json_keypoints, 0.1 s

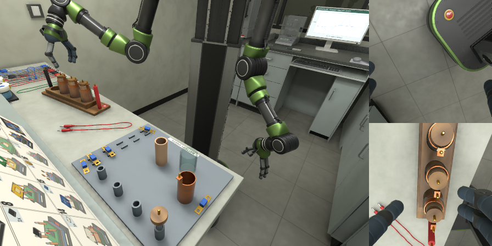R 300 -595 1064, -1 0 -100, -100 -3 1, 65, tips 0 -42 146, 12 41 147, -12 40 146. L 166 315 674, -11 -10 -99, -69 -71 15, 126, tips 0 75 145, 12 -74 147, -12 -74 147. Base. Camera 912 194 1337, -79 -26 -56, -35 93 6
{"right": {"points": [301.9, -595.3, 1183.9, 342.7, -593.7, 1063.3, 257.7, -596.1, 1064.5], "thumb": [0.0, -41.7, 145.7], "index": [11.5, 40.5, 146.8], "middle": [-11.5, 40.4, 146.5]}, "left": {"points": [179.8, 326.5, 792.7, 115.8, 263.4, 684.7, 217.2, 366.5, 663.3], "thumb": [0.0, 75.2, 145.4], "index": [11.5, -74.1, 146.5], "middle": [-11.5, -74.1, 146.5]}, "base": [0.0, 0.0, 0.000]}

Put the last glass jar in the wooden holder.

{"right": {"points": [322.0, -525.0, 1183.5, 362.4, -518.3, 1062.9, 277.8, -528.8, 1064.1], "thumb": [0.0, -42.0, 145.7], "index": [11.5, 40.9, 146.8], "middle": [-11.5, 40.8, 146.5]}, "left": {"points": [179.7, 326.4, 792.8, 115.8, 263.4, 684.7, 217.1, 366.4, 663.4]}, "base": [0.0, 0.1, 0.000]}
